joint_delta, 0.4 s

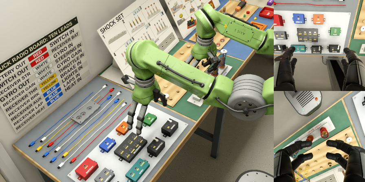R joints -26 -6 43 78 117 148 87, 454 -27 108, 4 -3 -100, 53 84 0, 33, tips 19 -24 130, 18 24 130, -18 25 130, -18 -25 130. L joints 16 -17 72 58 120 148 -166, 471 310 152, 0 0 -100, 0 -100 0, 126, tips 18 74 147, 18 -74 147, -18 -74 147, -18 74 147. Torso joints 816. Base. Camera 34 832 910, 49 -54 -69, -79 -61 -8

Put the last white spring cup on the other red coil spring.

R455758288363609305734501t500500500i500501500m500500500r500500500 L501498502501500501499500 B500500500
